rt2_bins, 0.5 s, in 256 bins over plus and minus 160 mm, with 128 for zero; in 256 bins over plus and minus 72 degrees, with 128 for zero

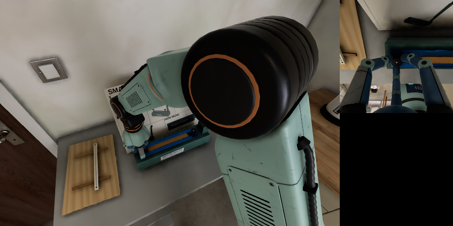R 405 202 86, 0 0 -100, -37 -93 0, 22, tips 0 -18 147, 17 10 147, -17 10 147. Base. Camera 50 186 635, 67 -21 -71, -30 -96 0

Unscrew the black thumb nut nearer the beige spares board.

0 128 128 127 128 128 131 249 128 143 118 106 116 112 149 116 113 128 128 128
